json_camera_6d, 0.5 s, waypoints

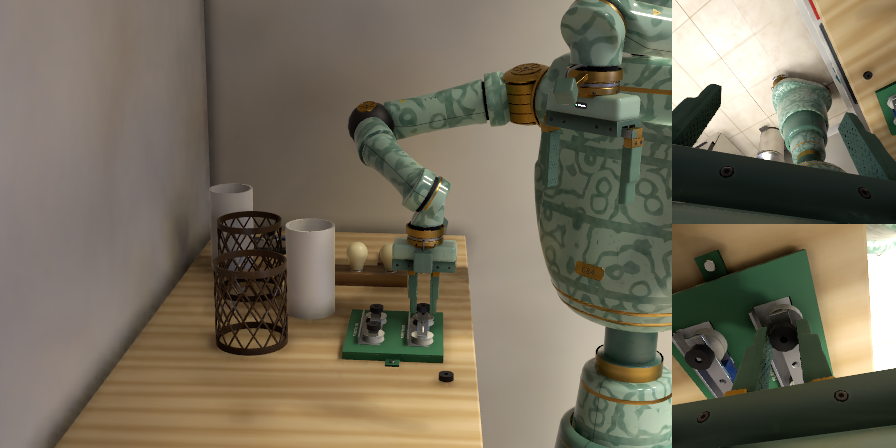R 157 148 1813, 0 96 28, 99 5 -16, 24. L 325 -50 1304, 0 96 28, -64 -22 74, 110. Base. Camera 1593, 0 -96 -28
{"right": {"position": [0.157, 0.148, 1.813], "rotation": [0.170, -0.274, 0.947, 0.985, 0.049, -0.163], "gripper": 0.024}, "left": {"position": [0.325, -0.050, 1.304], "rotation": [-0.772, 0.177, -0.610, -0.635, -0.215, 0.742], "gripper": 0.110}, "base": [0.000, 0.000, 0.000]}

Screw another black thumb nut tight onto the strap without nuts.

{"right": {"position": [0.158, 0.149, 1.815], "rotation": [0.975, -0.062, 0.213, 0.222, 0.271, -0.937], "gripper": 0.018}, "left": {"position": [0.325, -0.051, 1.305], "rotation": [-0.772, 0.177, -0.610, -0.635, -0.215, 0.742], "gripper": 0.110}, "base": [0.000, 0.000, 0.000]}
